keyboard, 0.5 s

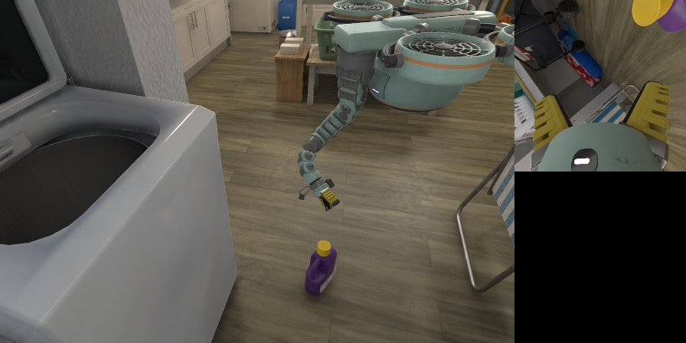R 272 910 878, 50 52 -70, -2 81 59, 87. Camera 1362, -3 63 78, 100 4 0

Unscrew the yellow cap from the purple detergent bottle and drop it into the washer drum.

> a14 f29 s34 i12 e42 l42
